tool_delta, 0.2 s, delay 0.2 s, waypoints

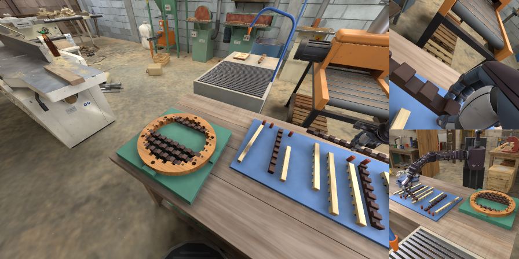R 638 432 344, 0 100 0, 71 0 71, 16, tips 13 24 104, 20 53 105, 5 52 105, -8 35 47, -18 35 43. Base. Camera 536, 0 70 71, 100 0 0

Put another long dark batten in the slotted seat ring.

R499501501500500500485t501510497i500496499m499495498r500500501l501499501 B547564456
